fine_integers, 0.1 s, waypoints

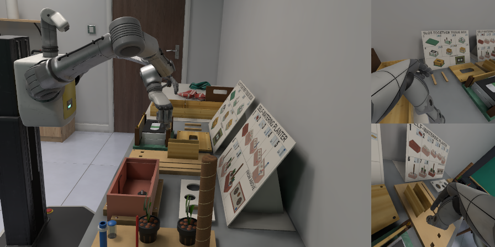R 544 -188 129, 3 -6 -100, 40 -92 6, 7, tips 16 34 134, 17 67 135, 7 47 80, -11 43 71. L 554 301 176, -6 -58 -81, -99 12 -1, 104, tips 8 13 132, 25 -114 134, 7 -114 134, -11 -116 130. Base. Camera 492 -1413 539, 11 95 -30, 99 -9 5
54431,-18777,12940,30155,6281,304,667,1586,3418,13416,1688,6700,13510,702,4710,8010,-1057,4323,7097,55358,30113,17643,17454,-19633,5634,10370,845,1276,13152,2516,-11409,13357,660,-11449,13424,-1089,-11562,13037,0,0,0

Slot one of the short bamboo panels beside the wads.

56522,-20943,12366,30543,3873,199,640,1601,3413,13414,1675,6695,13506,621,4689,7977,-1061,4370,7040,55361,30081,17652,17448,-19633,5631,10370,869,1272,13157,2515,-11412,13355,660,-11457,13421,-1087,-11578,13033,5,64,-1
